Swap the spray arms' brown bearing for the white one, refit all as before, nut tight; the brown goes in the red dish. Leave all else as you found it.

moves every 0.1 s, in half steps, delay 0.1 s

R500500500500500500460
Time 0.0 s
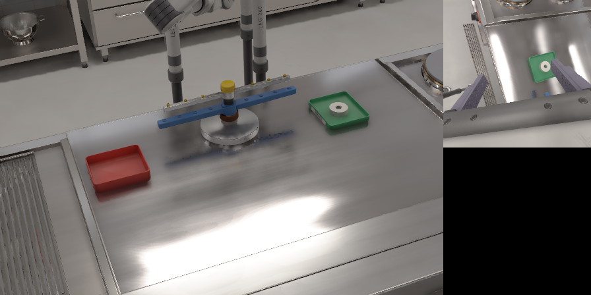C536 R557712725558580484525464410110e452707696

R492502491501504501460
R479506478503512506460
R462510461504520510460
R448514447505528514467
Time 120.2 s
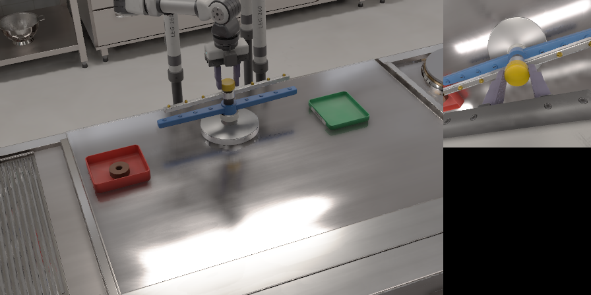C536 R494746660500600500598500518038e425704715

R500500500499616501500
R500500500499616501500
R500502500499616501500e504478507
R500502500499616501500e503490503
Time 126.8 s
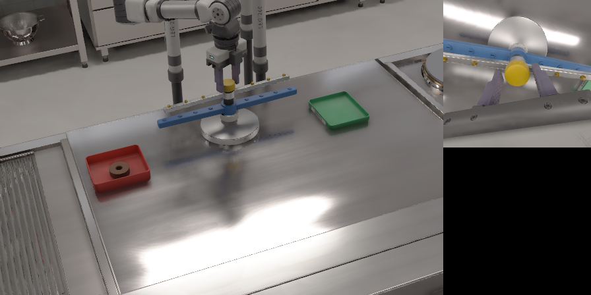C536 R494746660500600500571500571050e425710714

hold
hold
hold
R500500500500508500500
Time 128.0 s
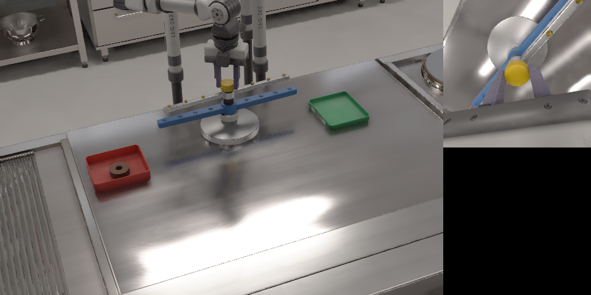C536 R494746660500600500593500464038e426701717

R500502500499616501500
R500502500499616501500e503490503
R501502499499616501500
R501502499500616500500e500504497
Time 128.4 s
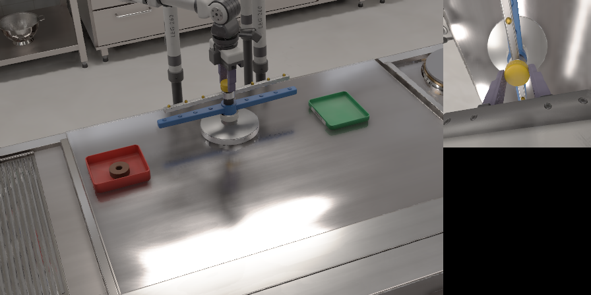C536 R494746660500600500536500407038e426695719

R501502499499616501500e500504497
R501502499499616501500e501500499
R501502499499616501500e500504497
R501502499499616501500
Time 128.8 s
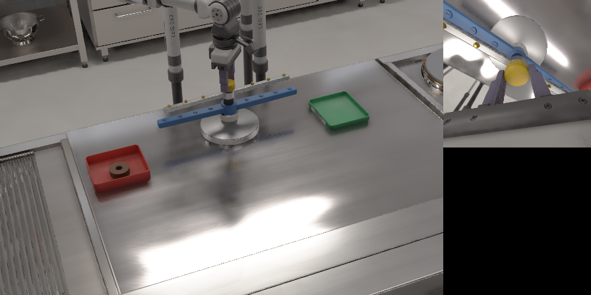C536 R494747660500600500456500410038e426695719

R501502499499616501500e500504497
R501502499499616501500
R501502499499616501500e501502499
R500502497499616501500e501502499
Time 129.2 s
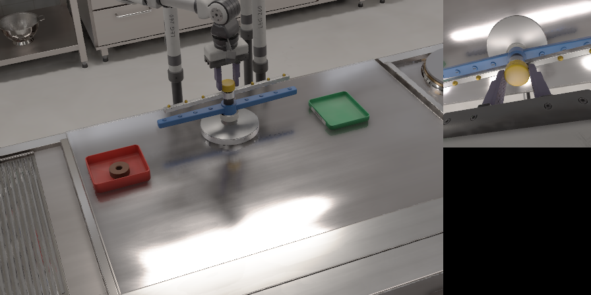C536 R494747660501600501404501472038e426695719

R500502497500616503500e501498499
R500504497499616504500e501502496
R500504497499616504500
R500504497500616503500e503502497
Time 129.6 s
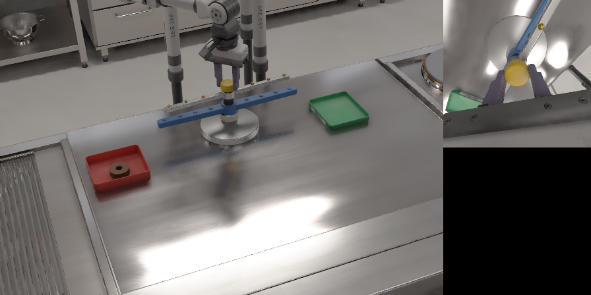C536 R494747660501600500415501553038e426696719

R499504499500616503500e503500497
R499504499500616503500
R499504499501618501500e504494499
R499504499501610501500e503500497
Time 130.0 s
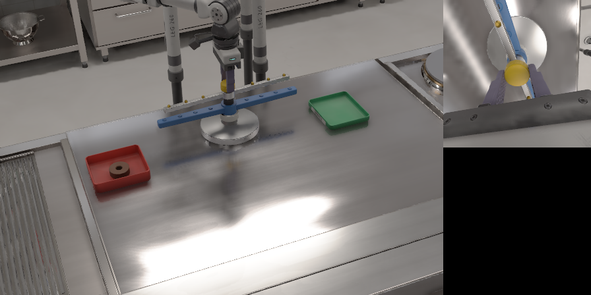C536 R495747660501600499481501598038e426694719

R500504500501570501500
R500504500501528501500
hold
hold
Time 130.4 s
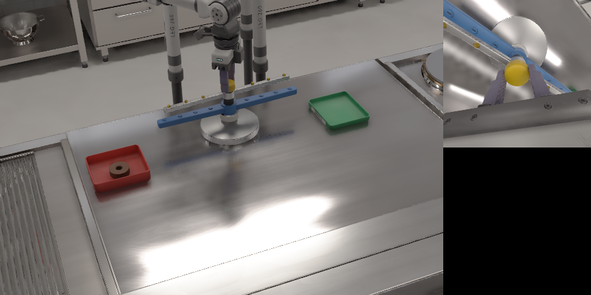C536 R495747660500600499534500594038e427693719

R500504500501498501512
hold
hold
hold
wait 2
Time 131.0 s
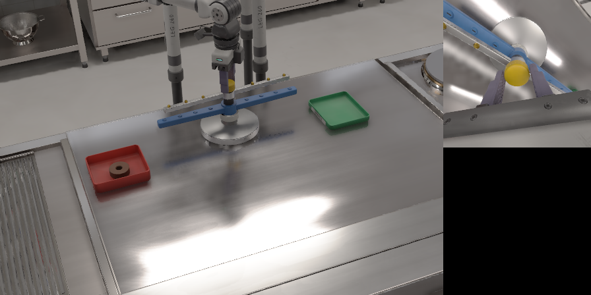C536 R495747660500600500534500594050e427693719

R499498499500492500500
R499498499500454500500
R500500500501412499500
R500500500501388499500e493540487
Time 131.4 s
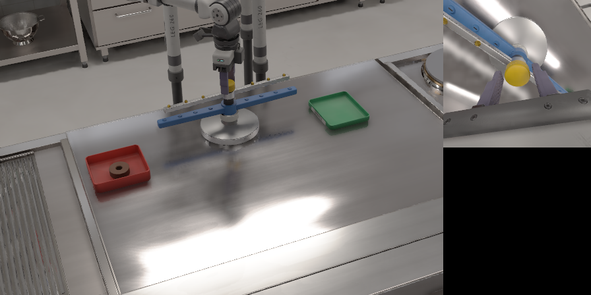C536 R494747660500600500521500598050e427694719

R500500500500384500500
R500500500500384500500
R501500501500384500500
R500500500501384499500
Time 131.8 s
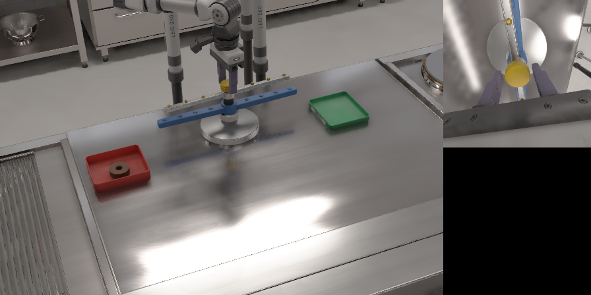C536 R494747660500600500443500582050e425702716

R500500500501384499500e500508497
R500500500500384500500
R500498500500384500500
R500500500500384500500e501492501
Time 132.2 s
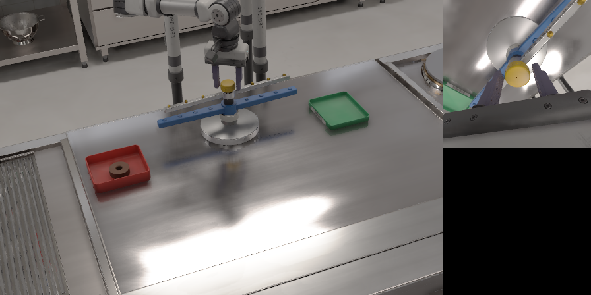C536 R494747660500600500401500514050e425705715

R500502500501384499500
R500500500500384500500e500498500
R500500500501384499500e501494501
R500500500500384500500
